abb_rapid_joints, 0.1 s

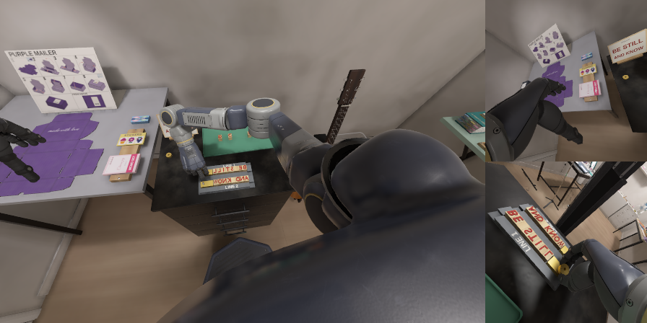R joints 7 73 -90 47 103 -105 -133, 459 -60 865, 0 0 -100, -100 7 0, 16, tips 14 31 124, 25 62 125, 6 62 125, -9 40 60, -21 40 55. L joints 55 84 -54 102 66 -97 35, 511 265 1141, 0 0 -100, -100 0 0, 96, tips 15 12 123, 21 -106 124, 4 -106 125, -13 -107 122, -28 -104 102. Torso joints 596. Base. Head -31 57. Camera 95 -34 1443, 47 -28 -84, -51 -86 0
T_ROB_R: MoveAbsJ [6.8,72.9,-89.5,47.3,103.2,-104.8,-133.3], vmax, fine, tool0;
T_ROB_R: g_MoveTo 16.1;
T_ROB_R: Set_thumb [14.3,30.7,124.0];
T_ROB_R: Set_index [24.6,61.7,124.8];
T_ROB_R: Set_middle [6.3,61.8,124.9];
T_ROB_R: Set_ring [-9.4,39.8,59.8];
T_ROB_R: Set_little [-21.0,39.6,54.7];
T_ROB_L: MoveAbsJ [55.3,84.0,-54.3,101.7,65.8,-97.2,35.0], vmax, fine, tool0;
T_ROB_L: g_MoveTo 96.0;
T_ROB_L: Set_thumb [15.1,12.0,123.1];
T_ROB_L: Set_index [21.1,-105.7,124.2];
T_ROB_L: Set_middle [4.0,-106.2,125.3];
T_ROB_L: Set_ring [-12.5,-106.9,121.5];
T_ROB_L: Set_little [-28.1,-104.4,102.2];
Set_torso [595.7];
Set_base [0.0,0.0,0.0];
Set_head [-30.6,57.1];

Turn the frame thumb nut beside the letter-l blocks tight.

T_ROB_R: MoveAbsJ [18.1,70.1,-87.3,57.2,106.6,-93.1,-109.1], vmax, fine, tool0;
T_ROB_R: g_MoveTo 1.2;
T_ROB_R: Set_thumb [17.2,51.1,117.2];
T_ROB_R: Set_index [22.1,52.4,121.8];
T_ROB_R: Set_middle [5.9,52.5,120.9];
T_ROB_R: Set_ring [-9.9,39.9,58.0];
T_ROB_R: Set_little [-21.0,40.6,53.0];
T_ROB_L: MoveAbsJ [55.3,84.1,-54.2,101.6,65.9,-97.3,35.0], vmax, fine, tool0;
Set_base [-0.1,0.2,0.0];
